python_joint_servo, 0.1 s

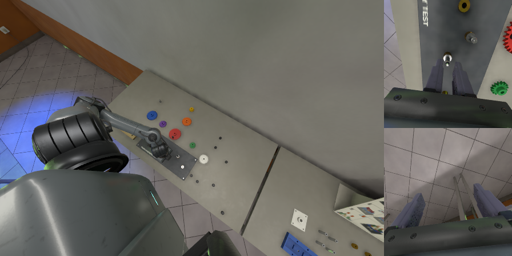R joints -37 91 -57 119 5 -28 88, 20 -441 95, 0 0 -100, 0 100 0, 94. L joints -18 55 -44 120 -43 -58 27, 137 250 71, 0 0 -100, 97 26 0, 22. Torso joints 621. Base. Head 54 69. Camera 193 45 928, 21 29 -93, 81 -59 0
right.servo_j([-0.646, 1.582, -1.003, 2.078, 0.088, -0.496, 1.535])
right.gripper.move(0.094)
left.servo_j([-0.309, 0.966, -0.766, 2.099, -0.744, -1.021, 0.475])
left.gripper.move(0.022)
torso.move(0.621)
base.move(0.000, 0.000, 0.000)
head.move(0.944, 1.201)

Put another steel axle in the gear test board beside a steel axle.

right.servo_j([-0.645, 1.581, -1.003, 2.078, 0.088, -0.498, 1.535])
left.servo_j([-0.316, 1.044, -0.688, 2.157, -0.870, -0.962, 0.588])
left.gripper.move(0.027)
head.move(0.941, 1.201)
